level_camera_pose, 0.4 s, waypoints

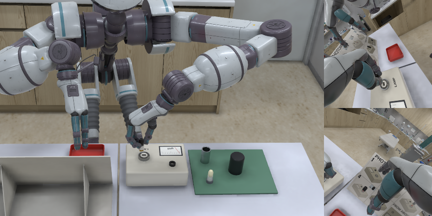R -223 949 1197, 0 100 0, 25 0 -97, 119, tips 21 -14 152, 30 130 154, 6 130 155. L -24 1058 1287, 0 100 -3, 96 1 30, 7, tips 22 -43 153, 30 -69 155, 6 -72 155. Camera 1935, 3 58 82, 100 -5 0
R444737549500600500525500403119t500500500i500500500m500500500 L494764572500600497596501530007t500500500i500500500m500500500

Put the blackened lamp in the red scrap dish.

L472763579507597477596500529000t501489497i499509497m500504498
